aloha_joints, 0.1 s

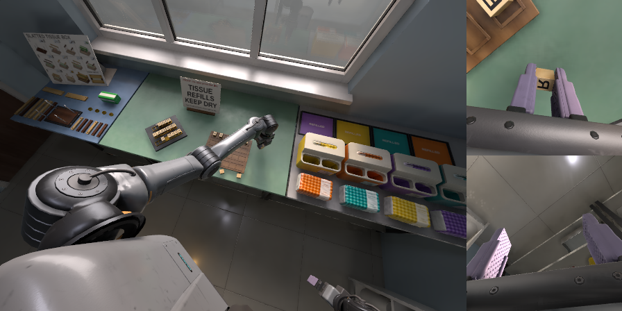R joints 8 71 -40 118 -71 -31 121, 280 -369 887, 0 0 -100, 0 100 0, 94. L joints 38 2 -3 43 -22 -80 -84, 621 226 843, 1 0 -100, 96 -30 1, 23. Torso joints 542. Base. Head 45 66. Camera 202 42 1652, 29 29 -91, 71 -71 0
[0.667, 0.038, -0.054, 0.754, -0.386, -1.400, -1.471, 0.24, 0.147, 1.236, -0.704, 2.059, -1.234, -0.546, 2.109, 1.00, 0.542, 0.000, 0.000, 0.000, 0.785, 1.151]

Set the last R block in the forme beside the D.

[0.647, 0.033, -0.022, 0.835, -0.418, -1.471, -1.458, 0.00, 0.147, 1.236, -0.704, 2.059, -1.234, -0.546, 2.109, 1.00, 0.542, 0.000, 0.000, 0.000, 0.784, 1.152]
